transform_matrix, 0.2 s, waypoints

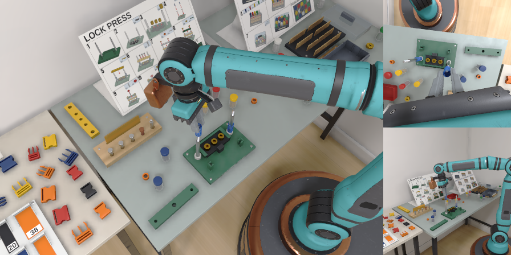R 522 93 201, -20 0 -98, 1 100 0, 18. Camera 304 525 949, 26 -47 -84, -88 -48 0
matrix: -0.979 0.009 -0.205 0.522 0.009 1.000 0.000 0.093 0.205 -0.002 -0.979 0.201; gripper: 0.018

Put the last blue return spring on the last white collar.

matrix: -0.980 0.009 -0.198 0.522 0.008 1.000 0.004 0.093 0.198 0.002 -0.980 0.186; gripper: 0.000
